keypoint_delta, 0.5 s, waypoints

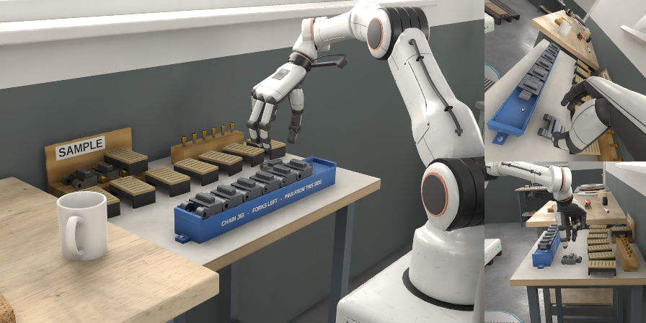R 102 440 1513, 0 100 0, -79 0 -61, 69, tips 21 21 176, 33 112 178, 9 112 177, -14 57 94, -30 56 84. Base. Camera 538, 1 32 95, 100 -2 0

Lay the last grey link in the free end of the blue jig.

R494526513494499510511500491t500500500i500499500m501500500r500500500l500500500 B500500500
